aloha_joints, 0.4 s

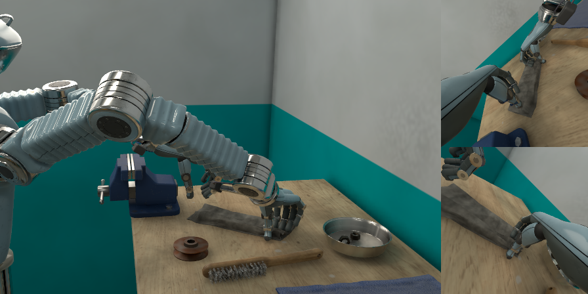R joints 35 122 -71 86 15 29 94, 444 -602 17, 0 0 -100, 100 5 0, 42, tips 16 61 127, 24 119 127, 6 119 127, -11 118 123, -28 121 107. L joints 117 -6 -73 75 -127 67 -109, 412 -407 76, 1 0 -100, -72 69 -1, 21, tips 16 -70 129, 25 -108 127, 6 -108 127, -11 -109 123, -28 -112 106. Torso joints 286. Camera -475 -1027 500, 81 51 -27, 54 -84 3
[2.037, -0.105, -1.268, 1.302, -2.217, 1.164, -1.896, 0.20, 0.016, -0.070, 0.129, 0.025, -0.108, 0.127, 0.006, -0.108, 0.127, -0.011, -0.109, 0.123, -0.028, -0.112, 0.106, 0.612, 2.130, -1.235, 1.508, 0.258, 0.504, 1.636, 0.39, 0.016, 0.061, 0.127, 0.024, 0.119, 0.127, 0.006, 0.119, 0.127, -0.011, 0.118, 0.123, -0.028, 0.121, 0.107, 0.286]

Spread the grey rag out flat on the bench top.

[2.037, -0.106, -1.268, 1.300, -2.216, 1.164, -1.898, 0.20, 0.016, -0.070, 0.129, 0.025, -0.108, 0.127, 0.006, -0.108, 0.127, -0.011, -0.109, 0.123, -0.028, -0.112, 0.106, 0.602, 2.121, -1.218, 1.500, 0.240, 0.502, 1.655, 0.45, 0.016, 0.058, 0.127, 0.025, 0.122, 0.128, 0.006, 0.122, 0.128, -0.011, 0.121, 0.123, -0.028, 0.124, 0.107, 0.286]
